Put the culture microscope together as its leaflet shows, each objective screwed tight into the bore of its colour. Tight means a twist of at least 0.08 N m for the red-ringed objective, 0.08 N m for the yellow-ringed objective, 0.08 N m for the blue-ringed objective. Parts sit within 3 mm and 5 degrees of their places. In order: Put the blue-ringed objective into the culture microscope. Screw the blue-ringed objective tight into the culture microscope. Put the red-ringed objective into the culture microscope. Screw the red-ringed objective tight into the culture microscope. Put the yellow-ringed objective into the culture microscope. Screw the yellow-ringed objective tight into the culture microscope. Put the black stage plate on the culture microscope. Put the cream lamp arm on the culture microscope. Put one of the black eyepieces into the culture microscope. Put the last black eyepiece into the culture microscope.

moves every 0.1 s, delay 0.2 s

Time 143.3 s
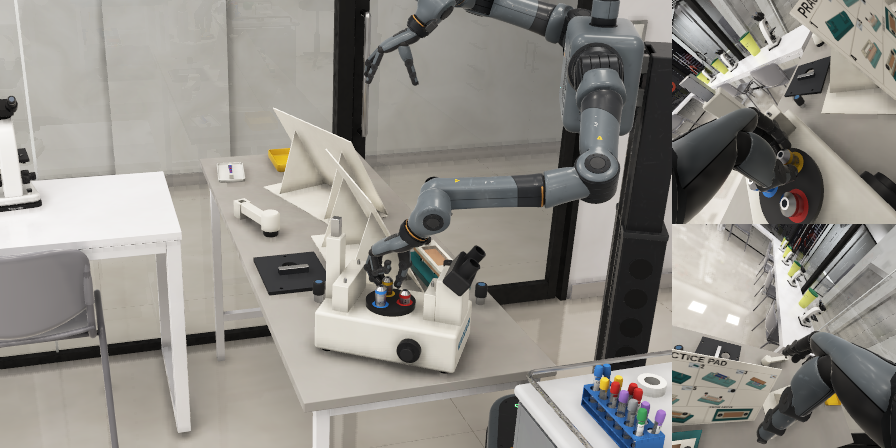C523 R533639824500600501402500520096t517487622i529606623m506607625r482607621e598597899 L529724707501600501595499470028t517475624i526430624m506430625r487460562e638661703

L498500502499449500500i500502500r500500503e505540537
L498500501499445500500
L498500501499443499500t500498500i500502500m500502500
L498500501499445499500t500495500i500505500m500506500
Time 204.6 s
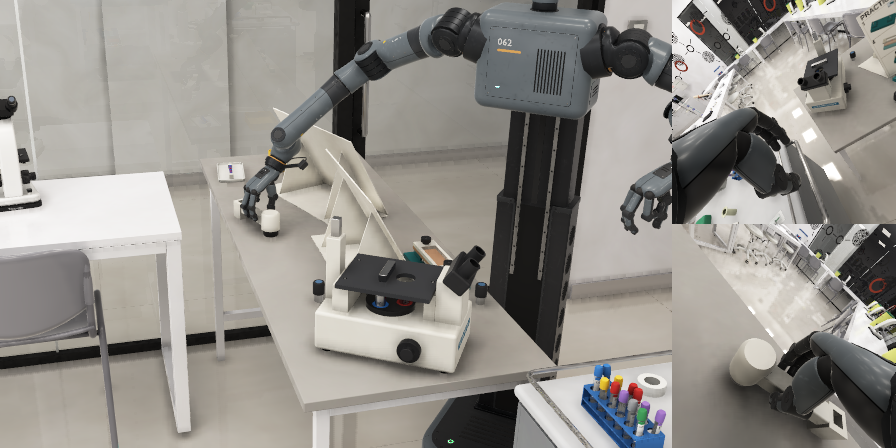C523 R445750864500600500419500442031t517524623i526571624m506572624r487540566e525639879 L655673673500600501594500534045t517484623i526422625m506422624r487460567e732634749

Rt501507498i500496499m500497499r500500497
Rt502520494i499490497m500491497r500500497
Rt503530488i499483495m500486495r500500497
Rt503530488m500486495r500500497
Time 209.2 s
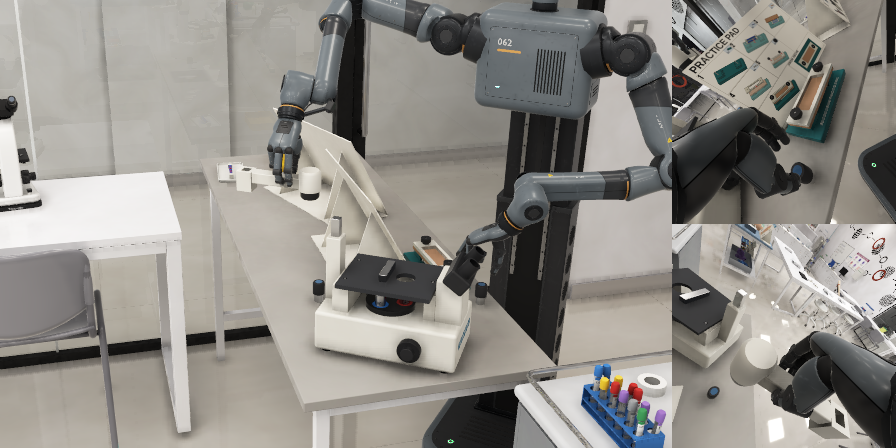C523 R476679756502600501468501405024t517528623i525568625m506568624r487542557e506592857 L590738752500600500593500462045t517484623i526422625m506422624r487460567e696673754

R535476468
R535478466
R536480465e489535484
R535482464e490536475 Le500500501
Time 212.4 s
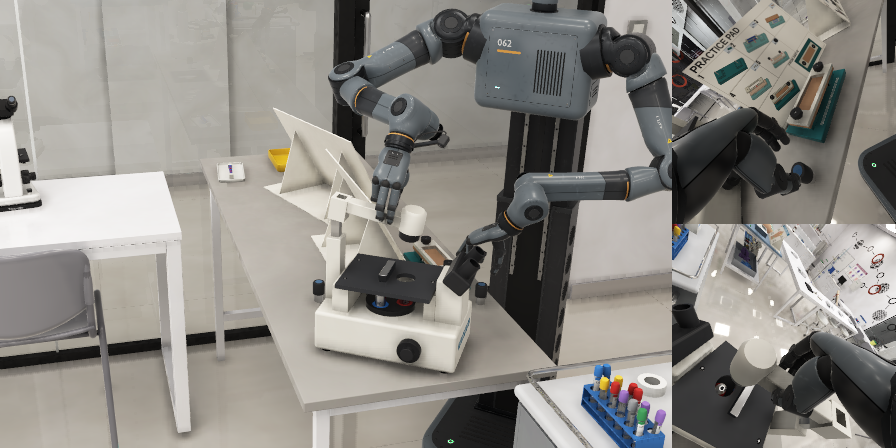C523 R527683703489599503468499405024t517528623i525568625m506568624r486543556e506638809 L590738752500600500593500462045t517484623i526422625m506422624r487460567e696673754

R499499497t506532486
R499499496
R499499498
R499499500
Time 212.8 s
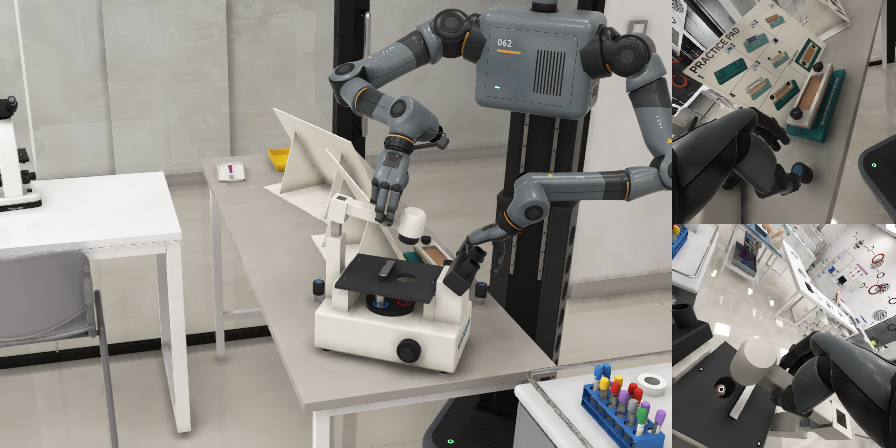C523 R526683701489599503468499405024t518528623i525568625m506568624r486543556e507638808 L590738752500600500593500462045t517484623i526422625m506422624r487460567e696673754

R498499503
R498499504e498496503
R497498504499500497500e497495506
R497496504498500494500
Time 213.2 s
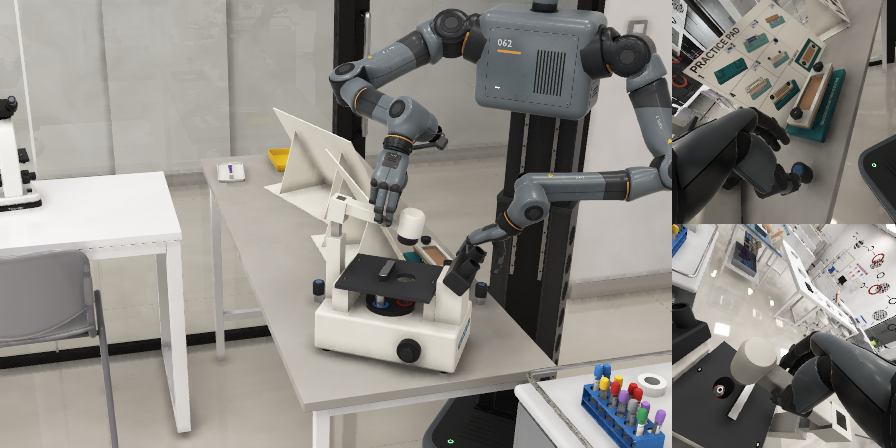C523 R525683702489599503468499405024t518528623i525568625m506568624r486543556e506637809 L590738752500600500593500462045t517484623i526422625m506422624r487460567e696673754

R496494503497500491500
R495493502497501490500
R496495502497501491500
R498498502498500493500
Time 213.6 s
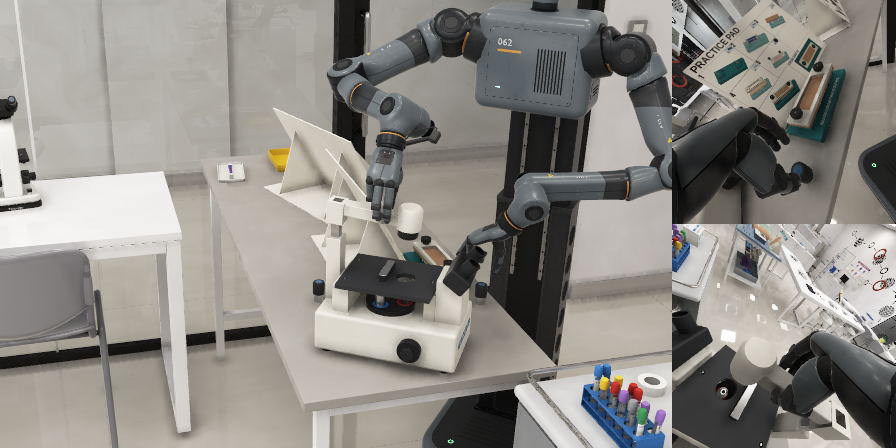C523 R524681703500600499468499405024t518528623i525568625m506568624r486543556e505636814 L590738752500600500593500462045t517484623i526422625m506422624r487460567e696673754

hold
Rt504532487i499481493
hold
hold
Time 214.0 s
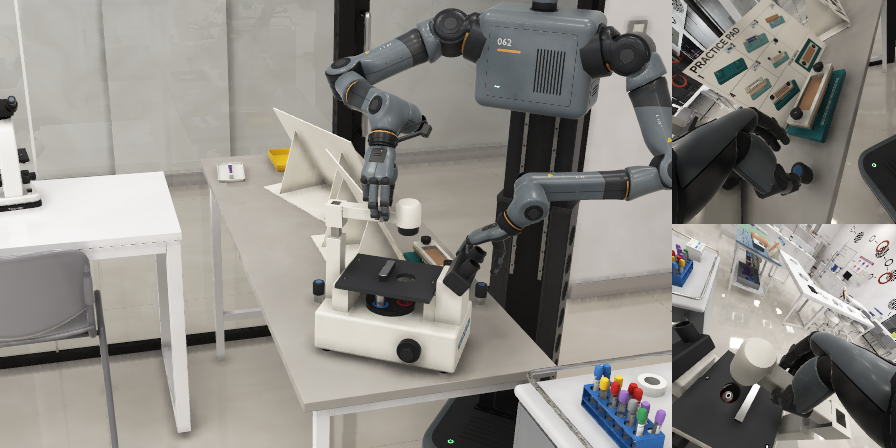C523 R524680703507600497468500405024t517528623i525568625m506568624r486543556e504636816 L590738752500600500593500462045t517484623i526422625m506422624r487460567e696673754

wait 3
R501499500
hold
hold
R501502500
R501505500
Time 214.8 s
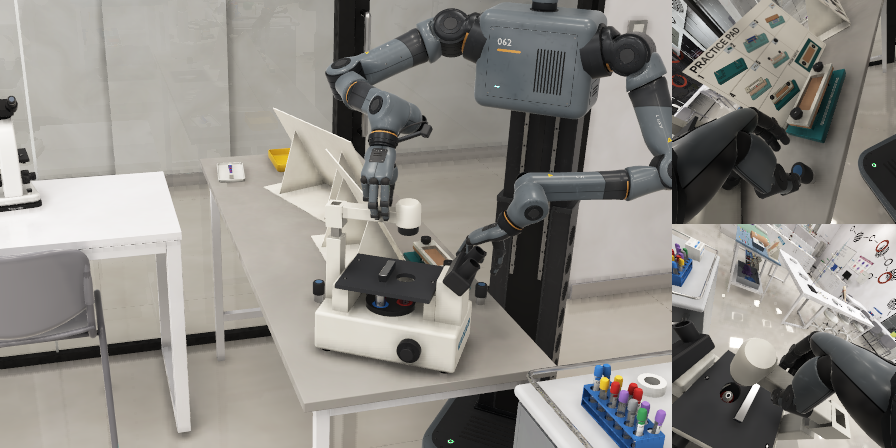C523 R524681703506600498468500405024t517528623i525568624m506568624r486543556e504636816 L590738752500600500593500462045t517484623i526422625m506422624r487460567e696673754

R501508500
R500508500
R500508500
R500508500
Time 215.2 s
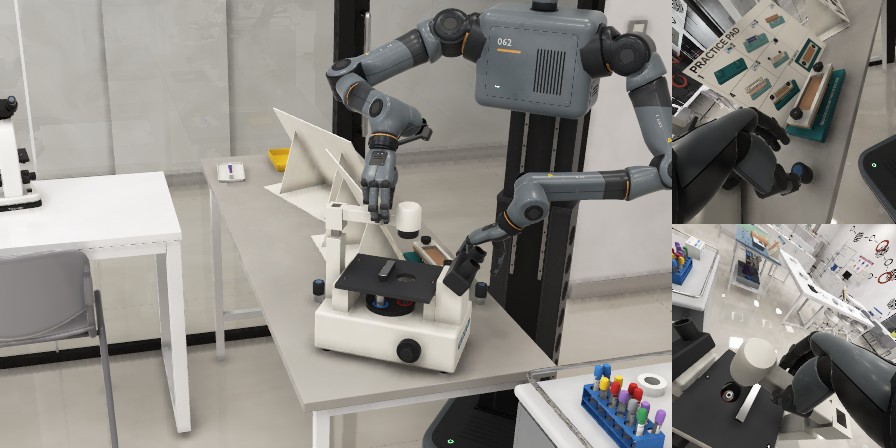C523 R524683703506600498468500405024t517528623i525568624m506568624r486543556e505638816 L590738752500600500593500462045t517484623i526422625m506422624r487460567e696673754

R500508501
R500507501
R500506500
R500504500500500501500
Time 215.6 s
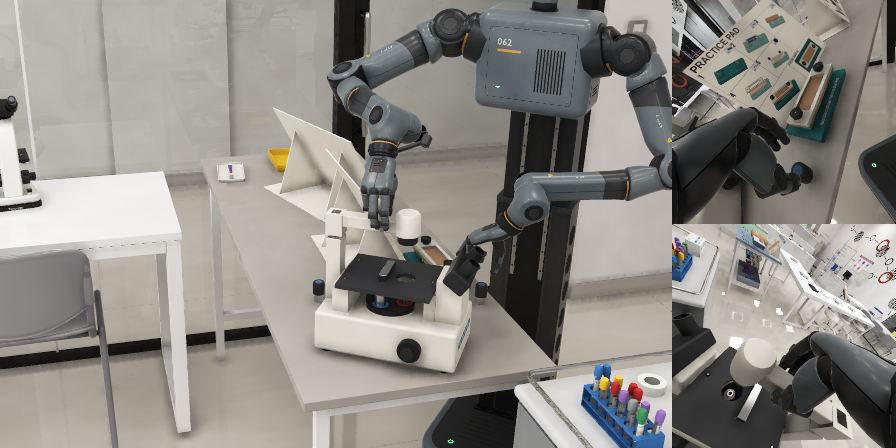C523 R524687703506600498468500405024t517528623i525568624m506568624r486543556e506639816 L590738752500600500593500462045t517484623i526422625m506422624r487460567e696673754

hold
hold
R500500500500500500500t503525491i499486496m500489496
R500499500t501509498i500495499m500496499
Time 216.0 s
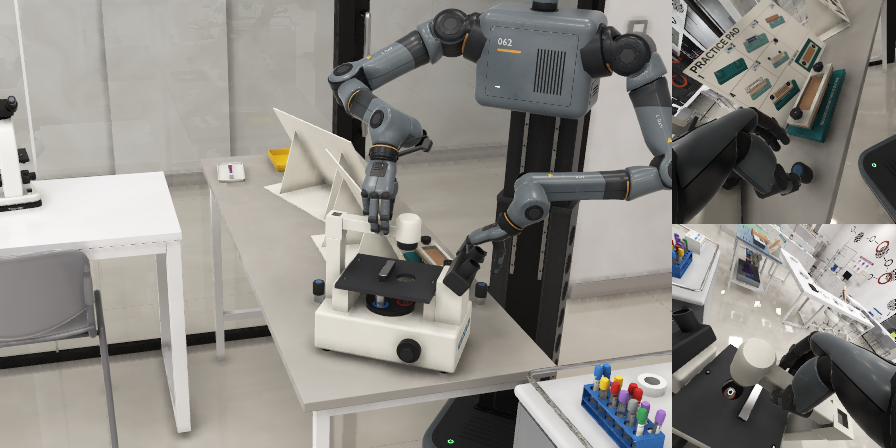C523 R524688703505600498468499405024t517528623i525568624m506568624r486543556e506640815 L590738752500600500593500462045t517484623i526422625m506422624r487460567e696673754

R500498500t500499500i500501500m500501500
Rt500499500i500501500m500501500
R500497500t500499500i500502500m500502500
R500494501t500499500i500502500m500502500
R500485501t500494500i501506500m500506500r500499502
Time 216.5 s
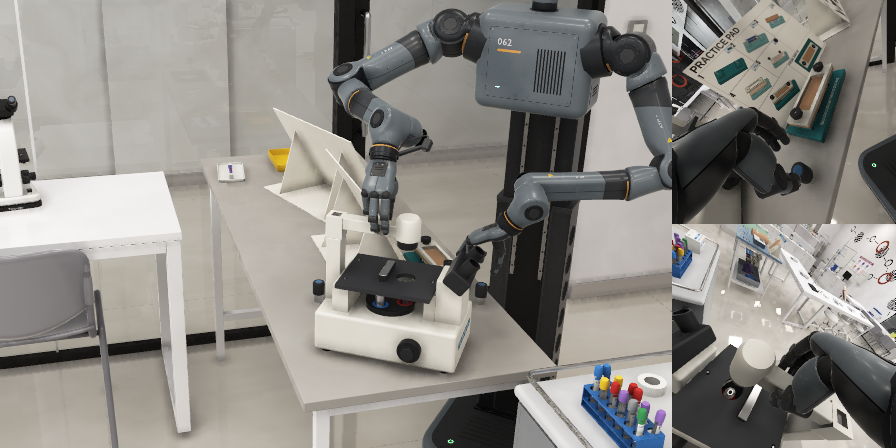C523 R524688703505600498468499405029t517525623i526570625m506570624r486543556e506640815 L590738752500600500593500462045t517484623i526422625m506422624r487460567e696673754

R500475501i500503500m500504500r500499504
R496466506500498501500t500491500i501506500m500507500r500498506e491481504
R491462513500495501500t500495500i500503500m500504501r500498506e488475513
R483467525500493501500m500502501r500499505e487472528
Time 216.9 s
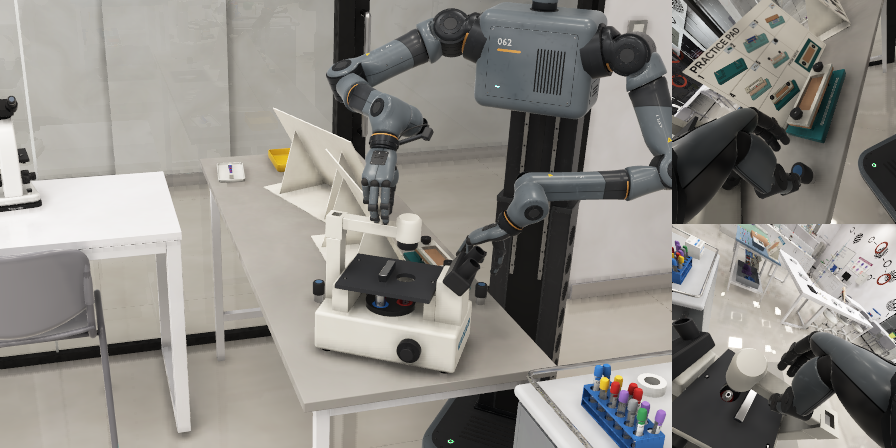C523 R523676705504600497470499405042t517518623i526576625m506576624r487541561e504635816 L590738752500600500593500462045t517484623i526422625m506422624r487460567e696673754

R475478535500493500500i500501500r500500504
R470493541501493500500r500500503
R469504542501492501500
R470515540501492501500
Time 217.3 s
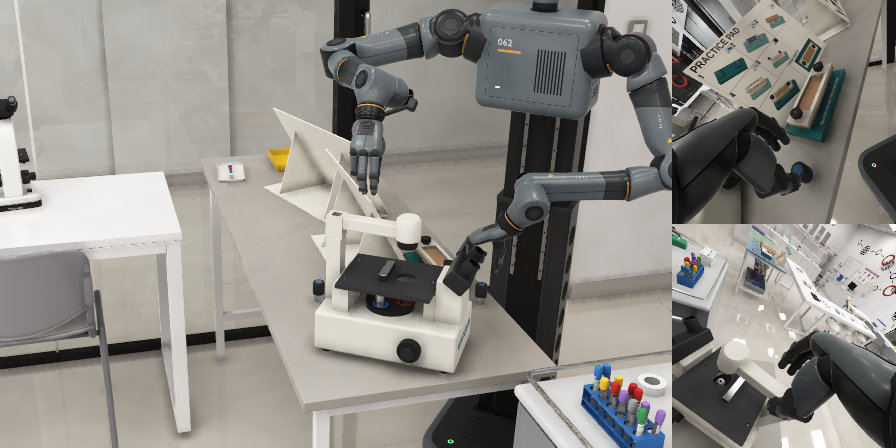C523 R514668717504600498479499402045t517516623i526577625m506577625r487540565e499623832 L590738752500600500593500462045t517484623i526422625m506422624r487460567e696673754

R473522537500492500500
R475529534500492500500
R476533532501492501500
R479539529501492501500
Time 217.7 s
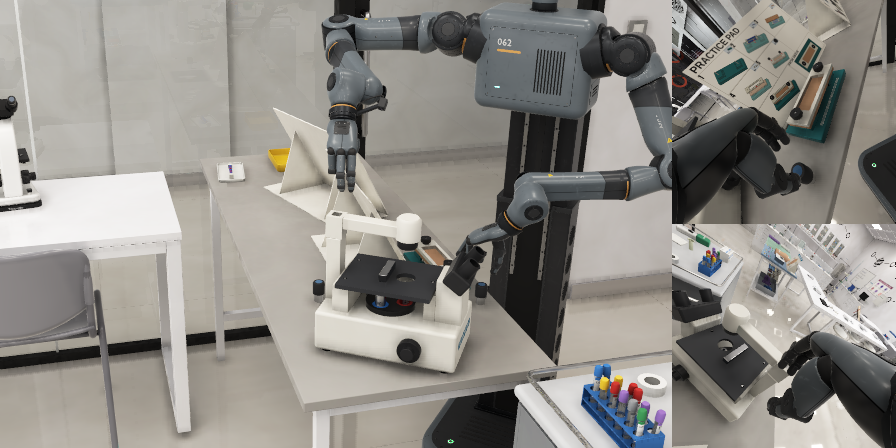C523 R502677734503600498491498400045t517516623i526577625m506577625r487540566e501612848 L590738752500600500593500462045t517484623i526422625m506422624r487460567e696673754

R481542525500493501500
R484545520500493500500
R487548518501492500500
R490549514501492501500
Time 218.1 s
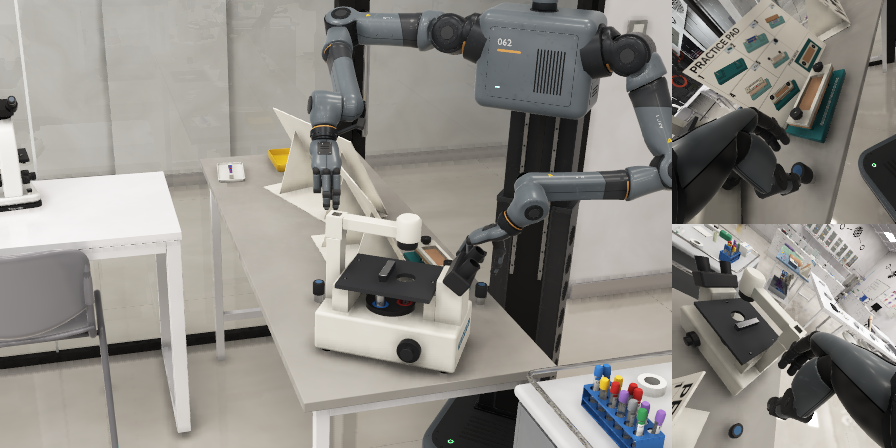C523 R493698746502600499504499400045t517516623i526577625m506577625r487540566e502613852 L590738752500600500593500462045t517484623i526422625m506422624r487460567e696673754

R492550511500492501500
R494551508500492501500e502527491
R495551507500493501500e503529488
R497548504500493501500e505531487
